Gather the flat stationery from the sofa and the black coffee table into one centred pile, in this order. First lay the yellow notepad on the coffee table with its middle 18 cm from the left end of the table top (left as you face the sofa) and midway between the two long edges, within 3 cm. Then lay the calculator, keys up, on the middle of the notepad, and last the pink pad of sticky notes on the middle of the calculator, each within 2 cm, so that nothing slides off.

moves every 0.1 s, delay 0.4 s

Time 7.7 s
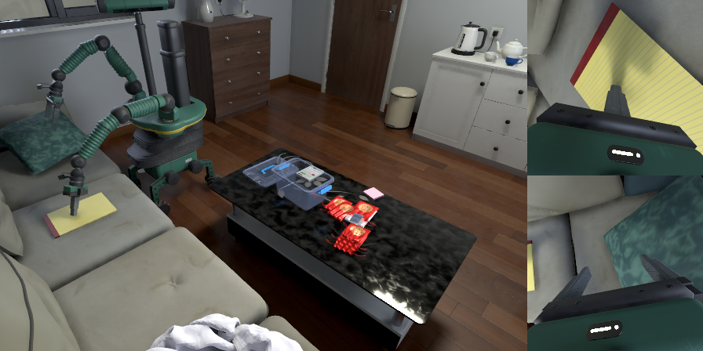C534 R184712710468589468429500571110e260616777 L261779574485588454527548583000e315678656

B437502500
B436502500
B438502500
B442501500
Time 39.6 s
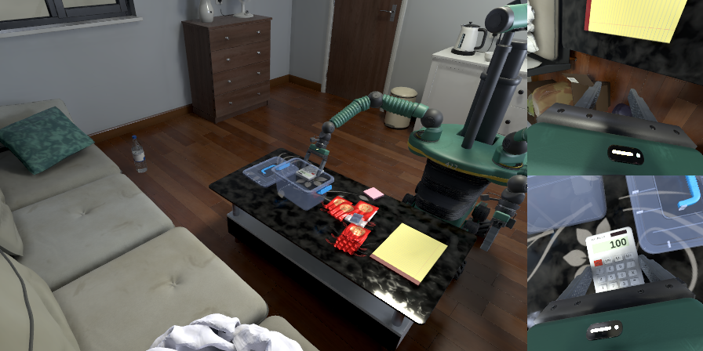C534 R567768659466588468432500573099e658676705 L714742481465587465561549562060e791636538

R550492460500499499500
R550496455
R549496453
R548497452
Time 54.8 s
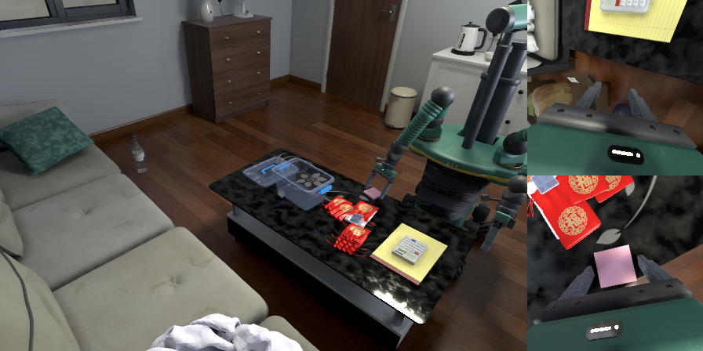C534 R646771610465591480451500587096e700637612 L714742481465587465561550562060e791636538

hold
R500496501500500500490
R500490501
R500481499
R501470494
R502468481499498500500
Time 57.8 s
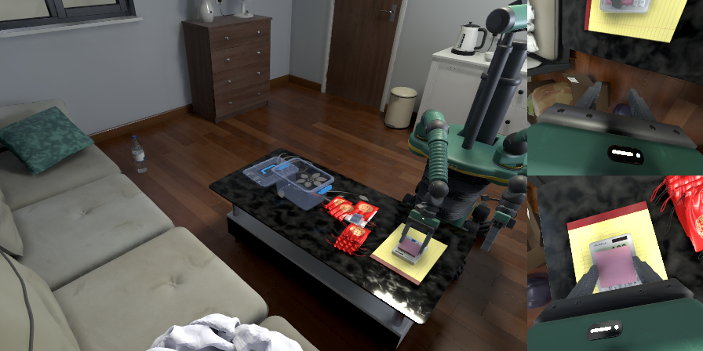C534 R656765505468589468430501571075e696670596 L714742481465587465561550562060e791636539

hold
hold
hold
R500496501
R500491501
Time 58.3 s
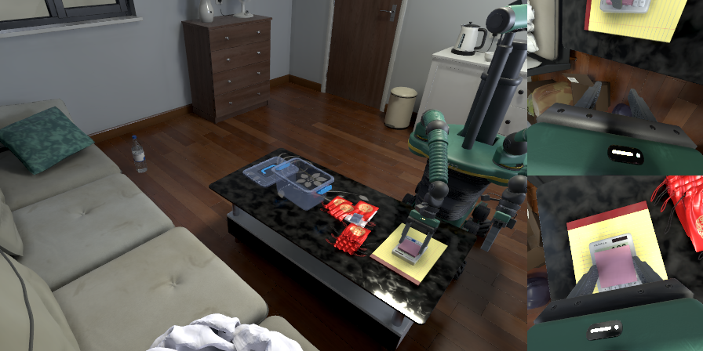C534 R656765505468589468430500571080e696670595 L714742481465587465561550562060e791636539

R500483503
R501475507
R502469516
R503466527
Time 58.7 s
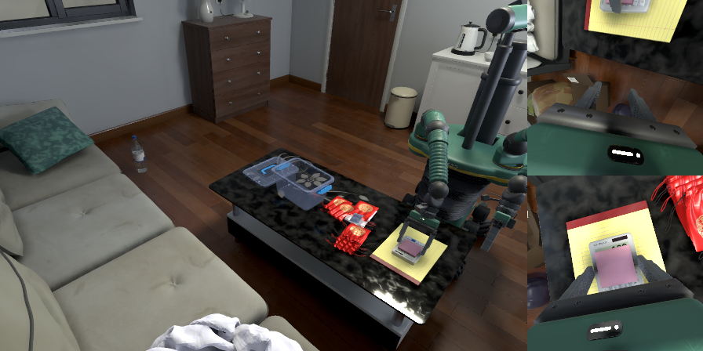C534 R656765505468589468430500571094e696670595 L714742481465587465561550562060e791636539

R503464537
R504464544
R505465546
R505467545
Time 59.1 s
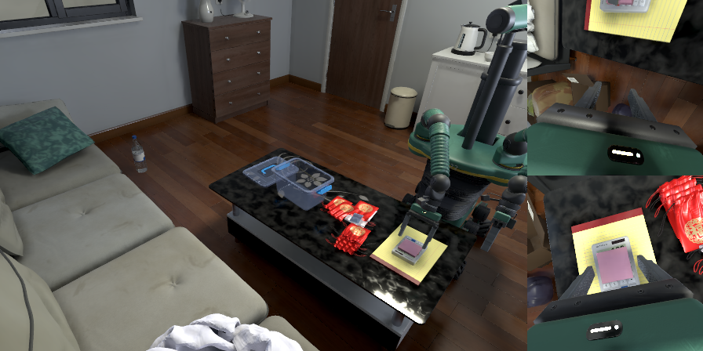C534 R656758507468589468430500571094e696661598 L714742481465587465561549562060e791636539

R503472538
R503480527
R501488516e498490513
hold
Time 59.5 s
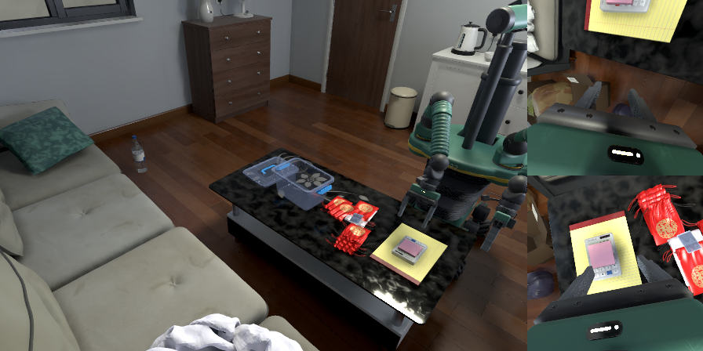C534 R658741525468589467430501571094e699639611 L714742481465587465561549562060e791636539

R500498502
hold
hold
hold
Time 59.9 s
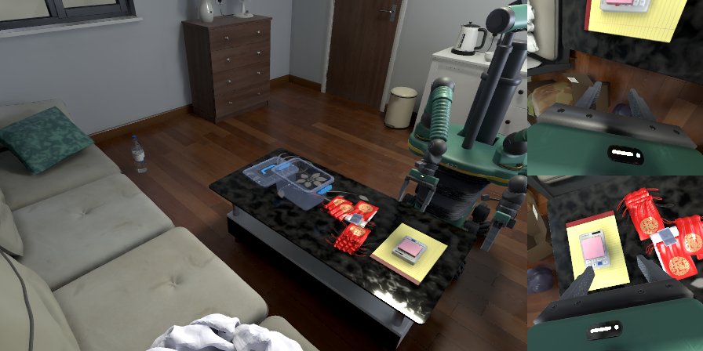C534 R659733537468589467430501571094e701628621 L714742481465587465561550562060e791636538

hold
hold
hold
hold
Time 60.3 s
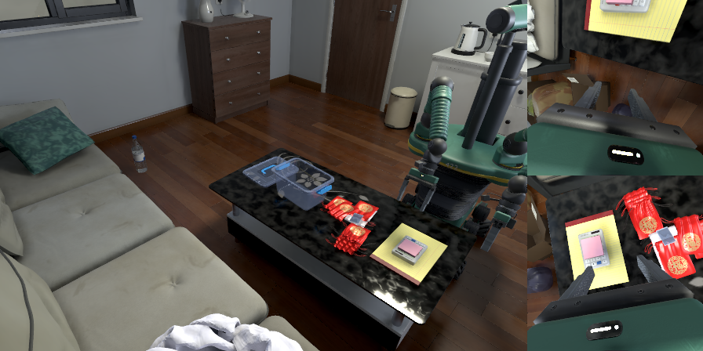C534 R659733537468589468430500571094e700628621 L714742481465587465561550562060e791636538

R500498501
hold
hold
hold
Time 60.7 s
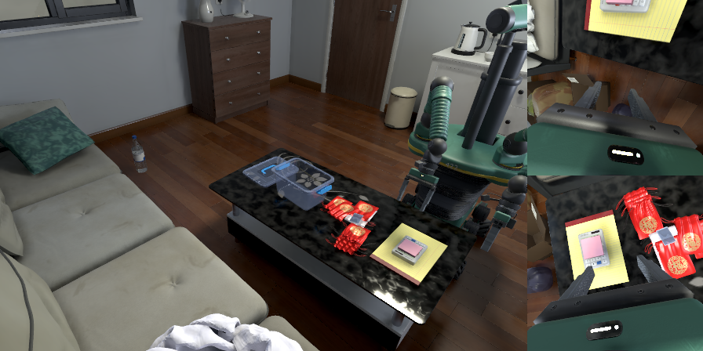C534 R659733537468589468430500571094e700628621 L714742481465587465561550562060e791636538

hold
hold
hold
hold
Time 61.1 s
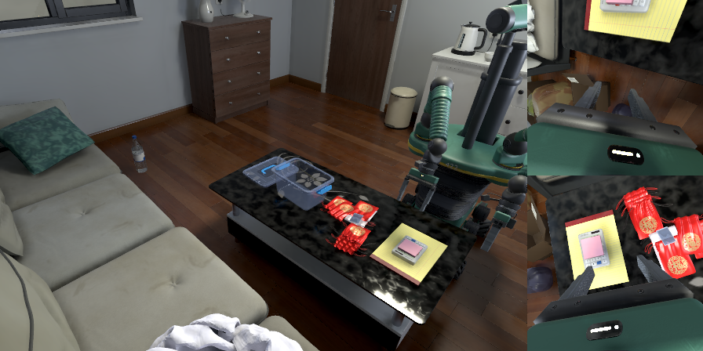C534 R659733537468589468430500571094e700628621 L714742481465587465561550562060e791636538

done
